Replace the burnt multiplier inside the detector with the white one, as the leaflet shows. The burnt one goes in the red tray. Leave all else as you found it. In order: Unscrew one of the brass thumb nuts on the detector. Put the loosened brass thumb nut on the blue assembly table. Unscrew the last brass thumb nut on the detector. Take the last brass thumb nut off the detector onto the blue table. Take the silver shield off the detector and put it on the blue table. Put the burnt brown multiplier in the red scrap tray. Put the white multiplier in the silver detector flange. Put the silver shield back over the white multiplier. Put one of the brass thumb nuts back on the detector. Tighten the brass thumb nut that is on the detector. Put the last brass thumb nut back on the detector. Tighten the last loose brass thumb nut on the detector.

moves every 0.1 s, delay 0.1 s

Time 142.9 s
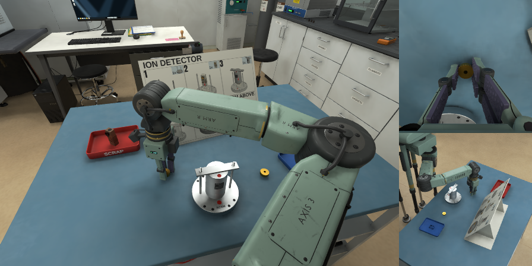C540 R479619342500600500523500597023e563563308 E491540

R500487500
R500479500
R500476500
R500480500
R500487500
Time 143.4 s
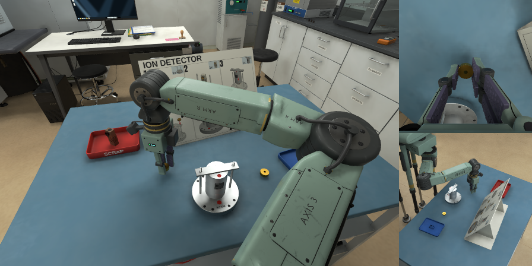C540 R479610342500600500523500597023e562559307 E491540

hold
hold
R500500500
hold
R500498500500498500500
R500492500500489500500
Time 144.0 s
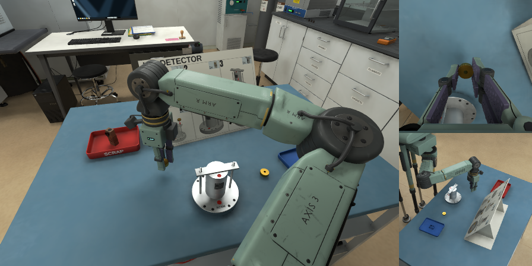C540 R479608342500600500523500597023e562558307 E491540

R500483500500477500500
R500471500500464500500
R501462500500453500500e494483498
R502459499500447500500e494483498
R505458496501445500500e496482495
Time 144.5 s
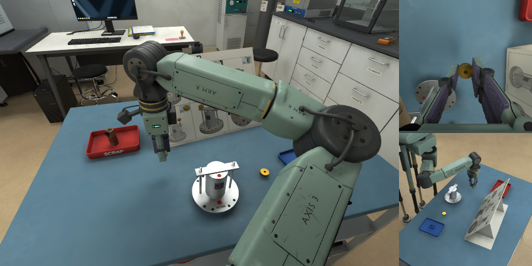C540 R480593342500600500462500592023e560553307 E491540

R511463492500446500500e502487492
R517467488500446499500e508487486
R524476483500446499500e516489478
R530483479500445499500e522490470
R533490476499445500500e525494466
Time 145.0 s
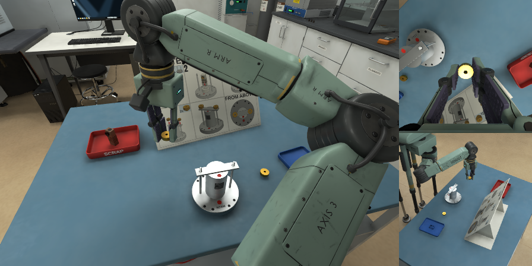C540 R488576335500600501401500517023e566547297 E491540

R533496476499446500500e525498465
R530504479499451499500e523513476
R525510482499458499500e519515480
R515513490499473500500e513510485
R505513496
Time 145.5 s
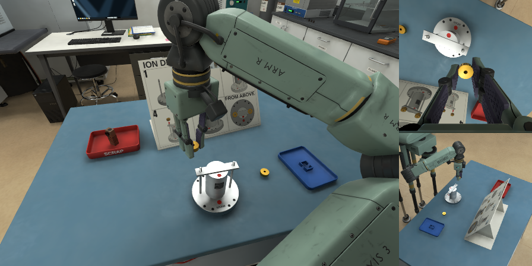C540 R504577324500600500424500435023e577551283 E491540

hold
R500503500
hold
hold
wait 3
R502503498500496500500
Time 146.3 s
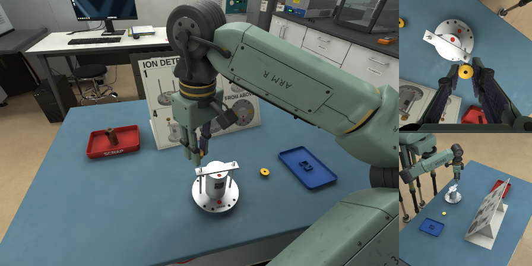C540 R504580324500600500427500432023e578552283 E491540

R504507497500492500500
R504510497500490500500
R503512497500491499500
R502510498500495499500
R501507499500498500500
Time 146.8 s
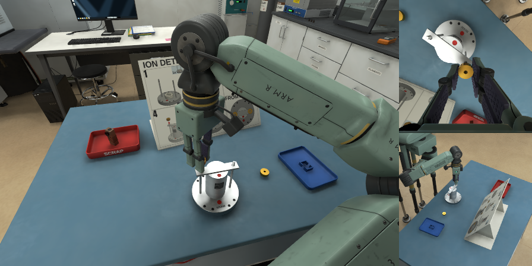C540 R506585322500600500437500422023e580558284 E491540

R500504500
hold
hold
hold
R500502500e501494495
R500504500e502492492
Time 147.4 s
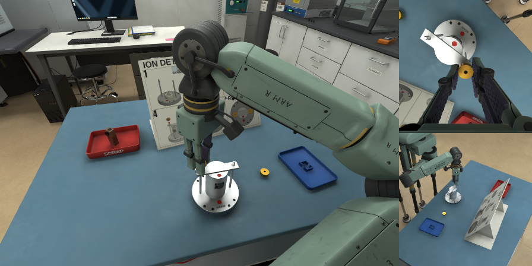C540 R506586322500600500437500422023e580558283 E491540

R500504500e502491491
R500503500e501491492
hold
hold
hold
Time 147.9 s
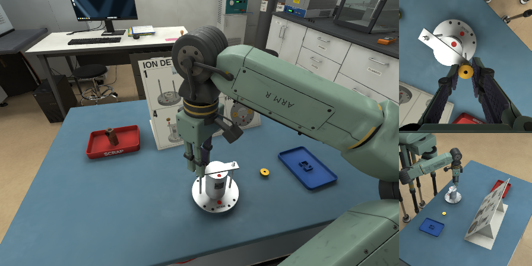C540 R506588322500600500437500422023e581555280 E491540

R500502500
R500504500
R500505500
R500504500500502500500
R500502500500511500500
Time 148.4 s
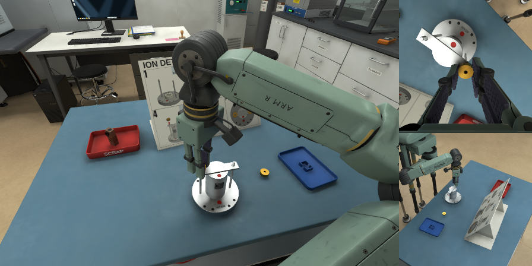C540 R506590322500600500436500423023e581556280 E491540

R500501500500523500500
R500501500500537500500e498477484
R500501500500547500500
R500501500500553500500e496479485
R500501500500554500500e498489492
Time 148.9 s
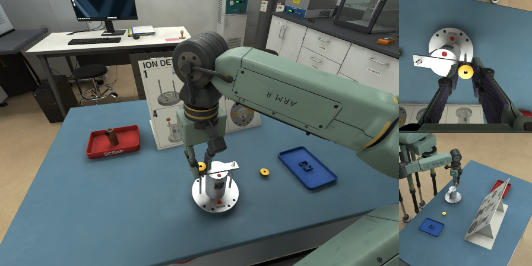C540 R506590323500600500401500483023e580545273 E491540

R500501500500553500500e499496498
R500501500500553500500e500501501
R500501500500554500500e500503502
R500501500500553500500e500501500
R500501500500554500500e499499500
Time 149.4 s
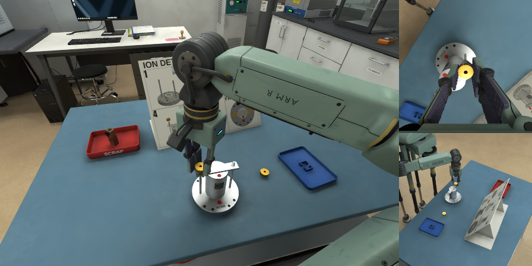C540 R506590322500600500433500574023e580544272 E491540

R500501500500553500500e499501502
R500501500500553500500e500503503
R500501500500554500500e499500501
R500501500500555500500e499499500
R500501500500553500500e499501502
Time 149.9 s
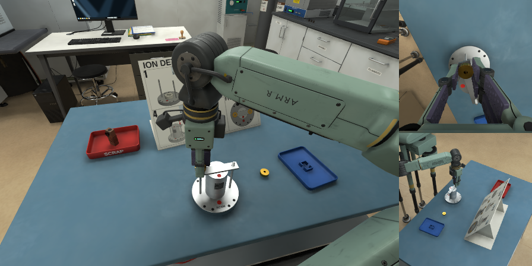C540 R506590322500600500526500596023e580544272 E491540

R500501500499553500500e500502502
R500501500500553500500e499500501
R500501500500554500500e500499499
R500501500500553500500e500502502
R500501500500553500500e500503503
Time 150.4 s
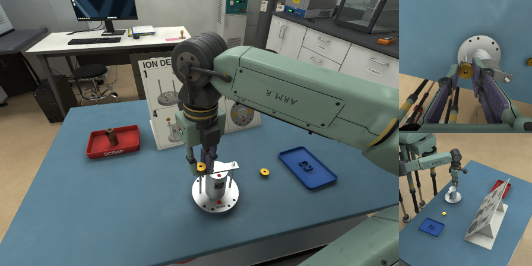C540 R506590323500600500595500530023e579544273 E491540

R500501500500554500500e500501501
R500501500500554500500e500499499
R500501500500554501500e500502501
R500501500500554500500e501503502
R500501500500554500500e499497498
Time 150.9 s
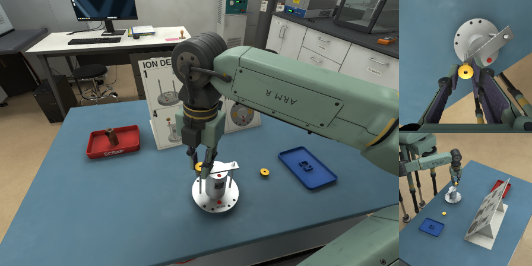C540 R506590323500600500577500436023e579545273 E491540

R500501500500554501500e499497497
R500501500500554500500e500499499
R500501500500553500500e500499499
R500501500500550500500e500501500
R500501500500532500500
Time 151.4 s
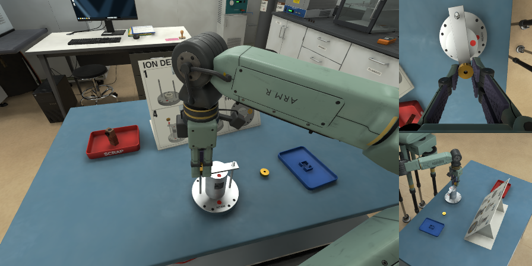C540 R506590323500600500489500401023e579543272 E491540

hold
hold
R499501500500500500500
hold
hold
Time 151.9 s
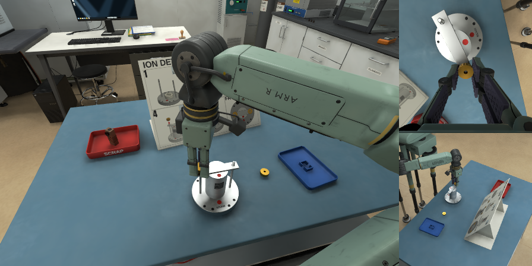C540 R506590323500600500479500402023e579543272 E491540

R500500500500488500514
R499499500500475500509e504517512
R499499500500463500500
R500500500500453500500
R500500501500448500500e502514509
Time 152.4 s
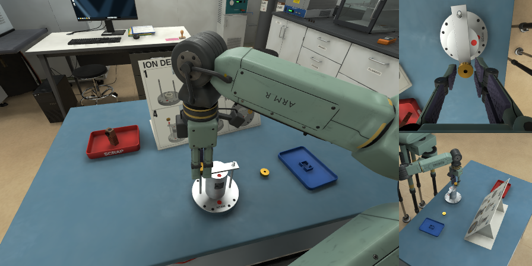C540 R506590323500600500531500405032e581552278 E491540

R500500500500448500500e500500500
R500500500500447500500e500495497
R500501500500447500500e500498499
R500500500500448500500e500501500
R500500499500447500500e500502501
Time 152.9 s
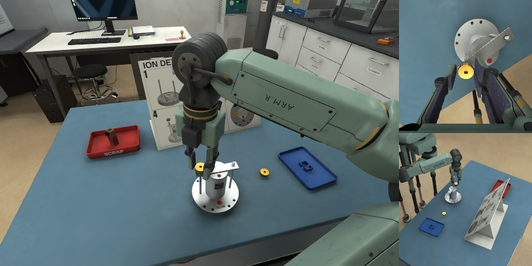C540 R506590323500600500598500482032e581552278 E491540

R500500499500447500500e500502501
R500500500500446500500e500501501
R500500500500446500500e500498498
R500500500500447500500e500496497
R500500499500447500500e500499499
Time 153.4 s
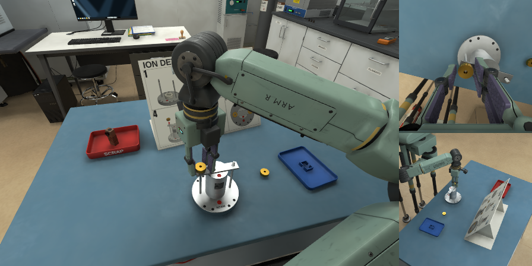C540 R506590322500600500575500566032e581552278 E491540

R500500500500448500500e500500500
R500500500500446500500e500502501
R500500500500447500500e501503501
R500500500500447500500e500501501
R501500500500446500500e500498498
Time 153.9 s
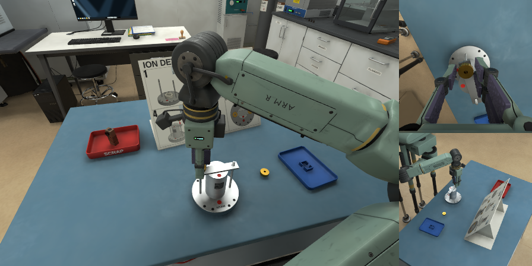C540 R506590322500600500486500599032e581553278 E491540

R501500500500447500500e500497497
R500500500500448500500e500499499
R500500500500447500500e500500500
R500500500500447500500e499501502
R500500500500448500500e500502502
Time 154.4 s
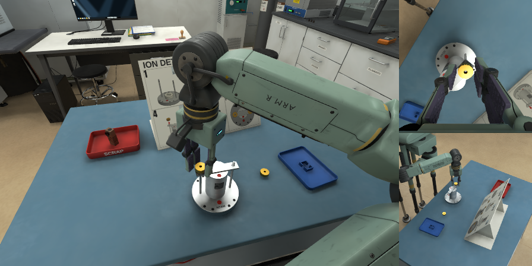C540 R506590322500600500410500543032e581552278 E491540

R500500501500446500500e500501501
R500500501500447500500e499497499
R500500500500448500500e500507505
R500500500500448500500e500506505
R500501501500450500500e500509507
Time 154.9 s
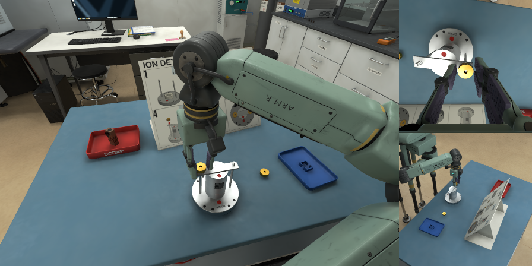C540 R506590322499600500414499448032e581555279 E491540

R500500500500468499500
R500500500500489500500
hold
hold
R500500500500512500487
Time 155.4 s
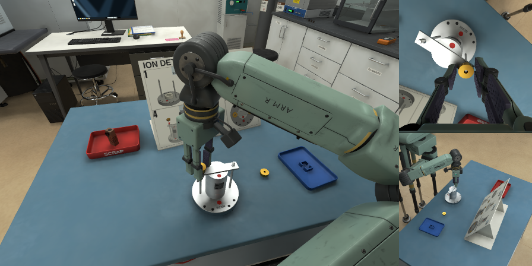C540 R506590323500600500432500426032e581557281 E491540

R500500500500524500500
R500500499500537500500e498477484
R500500499500548500500
R500500500500552500500
R500500500500553500500e497483489
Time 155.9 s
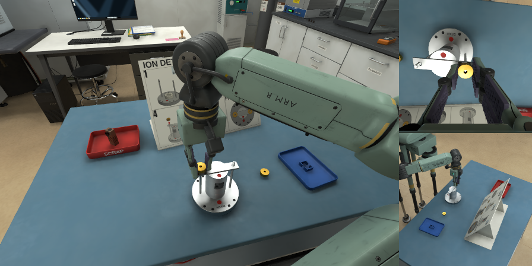C540 R506590323500600500400500498023e580545273 E491540

R500500500500554500494e499496498
R500500499500554500500e500502501
R500500499500552500500e499500500
R500500499500554500500e499499500
R500500499500553500500e499501502
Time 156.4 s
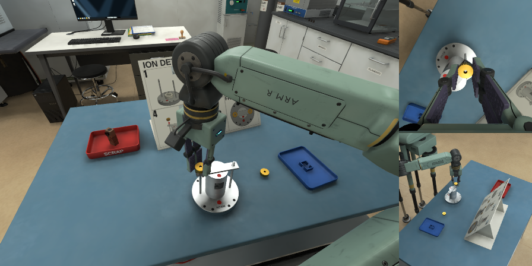C540 R506590322500600500445500583023e580544272 E491540

R500500499500553500500e500502502
R500500499500552500500e499500501
R499500499500553500500e499499500
R499500500500552500500e500501501
R499500500500553500500e500501502
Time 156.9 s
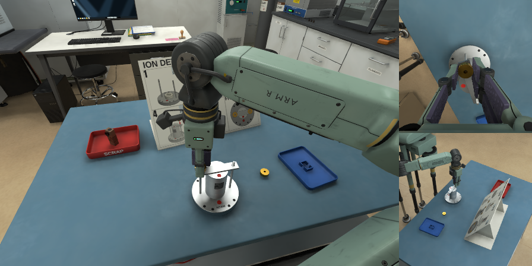C540 R506590322500600500529500596023e579544272 E491540

R499500500500554500500e500500501
R499500500500554500500e500499500
R499500500500552500500e501502501
R499500500500553501500e499497498
R499500500500553501500e499496497
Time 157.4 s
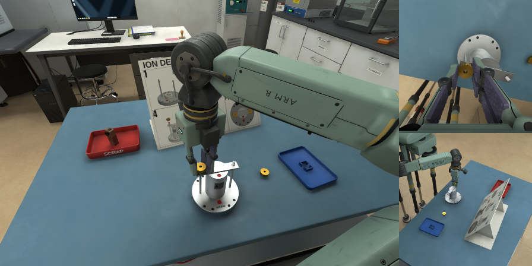C540 R506590322500600500598500518023e579544272 E491540

R499500500500552500500e500499500
R499500501500553500500e500502502
R499500501500554500500e500500500
R499500501500553500500e500499500
R500500501500553500500e501502501
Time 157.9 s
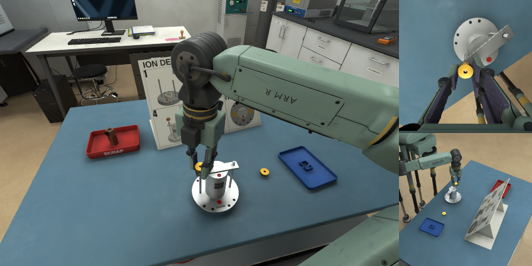C540 R506590322500600500576500435023e579543272 E491540

R500500501500554500500e501503502
R500500501500553500500e500500500
R500500501500553500500e500499499
R500500501500550500500e500498498
R500500501500531500500
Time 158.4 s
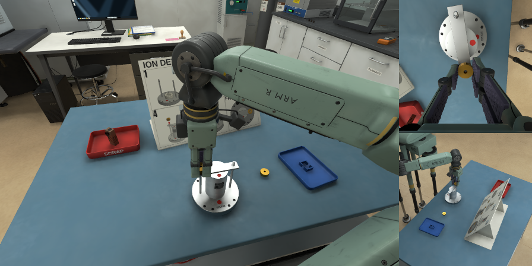C540 R506590323500600500489500401023e579543272 E491540

hold
hold
hold
R500500501500489500514
R500500501500476500509e504516511
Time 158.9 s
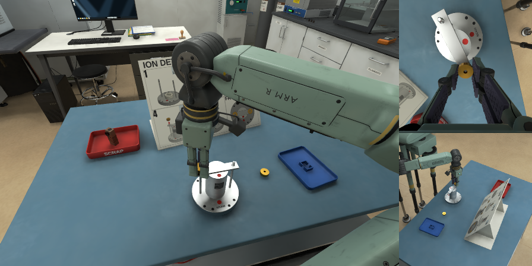C540 R506590323500600500485500401024e579543272 E491540

R500500501500462500500
R500500500500452500500
R500500499500447500500e502515510
R499500499500447500500e500500500
R499500499500448500500e500501501
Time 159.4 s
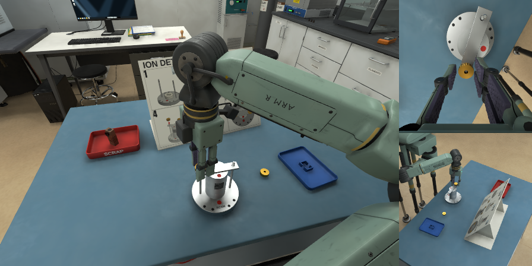C540 R506590323500600500565500424032e581552278 E491540

R500500500500448500500e500503502
R500500500500447500500e500498499
R500500500500447500500e500496497
R500500500500447500500e500499499
R500500500500447500500e501501500
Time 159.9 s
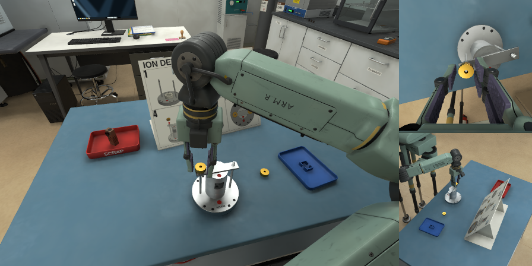C540 R506590323500600500599500512032e581552278 E491540

R500500499500446500500e501502501
R500500499500448500500e501503501
R500500500500447500500e501502500
R500500500500446500500e500498498
R500500500500447500500e500496497
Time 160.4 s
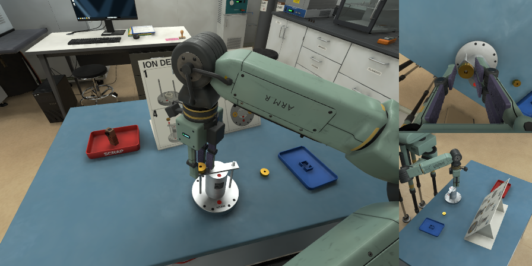C540 R506590322500600500544500590032e581552278 E491540

R501500500500448500500e500499499
R501500500500448500500e501501500
R500500500500447500500e500500500
R500500500500448500500e500502501
R500500500500447500500e500502501
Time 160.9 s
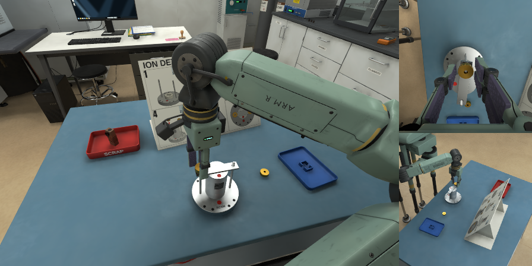C540 R506590322500600500450500586032e581553278 E491540

R500500501500447500500e500498499
R500500501500448500500e500497498
R501500500500447500500e500502501
R501500500500447500500e500502501
R500500500500446500500e500500500
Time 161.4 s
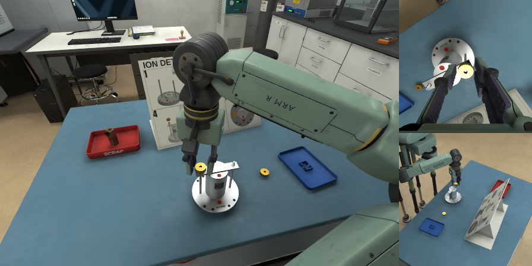C540 R506590322500600500400500506032e581553278 E491540

R500500500500447500500e500504503
R500500500500447500500e500511508
R499500501500451500500e500507506
R499500501500468500500
R500500500
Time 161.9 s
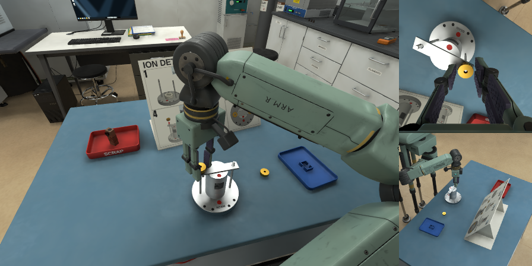C540 R506590323500600500431500427032e581556280 E491540

hold
R500500500500500500500
hold
R500500500500502500486
R500500500500511500500e500491494
R500500499500523500500
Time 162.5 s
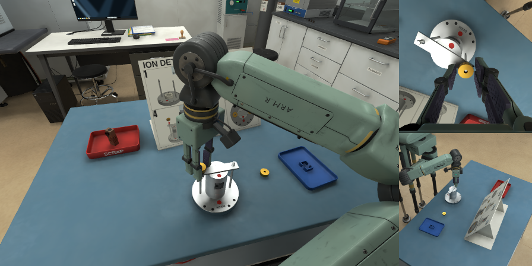C540 R506590323500600500427500432028e581555279 E491540

R501500499500537499500
R501500500500547500500e496472480
R501500500500552500500e496477484
R500500500500553500494e498489492
R500500499500553500500e499497498
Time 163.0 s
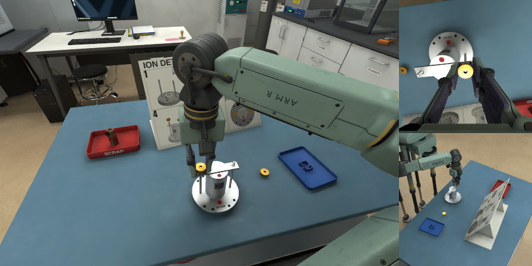C540 R506590323500600500400500510023e580544272 E491540

R500500499500552500500e500502501
R500500499500552500500e500503502
R500500499500553500500e500500500
R500500499500553500500e500499500
R500500499500552500500e500502502
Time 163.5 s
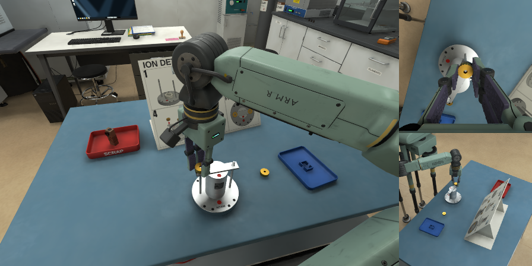C540 R506590322500600500453500589023e580545272 E491540

R499500499500552500500e499497499
R499500499500553500500e498495497
R499500499500553500500e499499500
R499500500500554500500e500502502
R499500500500554500500e500500501
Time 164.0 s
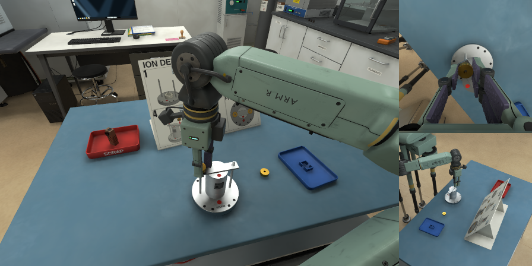C540 R506590322500600500548500588023e579544272 E491540

R499500500500552500500e500499500
R499500500500552500500e500501502
R499500500500553500500e501502502
R499500500500552500500e500500500
R499500501500553500500e500499499
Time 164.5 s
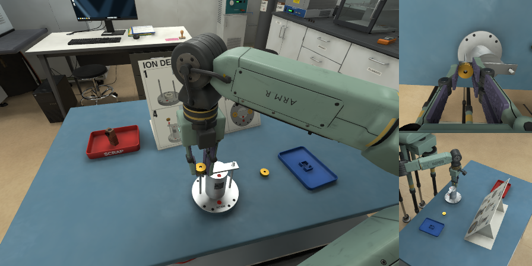C540 R506590322500600500600500499023e579544272 E491540

R499500501500553500500e501502501
R499500501500553500500e501503503
R499500501500553500500e501500500
R500500501500554500500e500499499
R500500501500553500500e501502501
